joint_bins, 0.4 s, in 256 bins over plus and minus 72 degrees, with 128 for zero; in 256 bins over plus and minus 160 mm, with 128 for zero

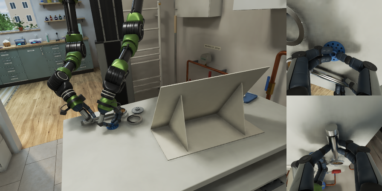R joints 11 6 78 42 -56 156, 541 -187 23, -6 47 -88, -99 -14 0, 16, tips 0 -17 145, 12 17 146, -12 14 145. L joints -28 36 34 28 -41 133, 609 -97 6, -3 4 -100, 52 -85 -5, 8, tips 0 13 129, 12 -12 130, -12 -13 130. Torso joints 781. Base. Camera 1327 -82 480, -89 18 -43, 23 97 -8

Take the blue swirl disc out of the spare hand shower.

128 128 128 128 128 128 1 128 128 128 128 129 128 128 128 128 128 128 128 128 128 128 32 128 132 129 128 124 128 128 124 128 128 128 128 128
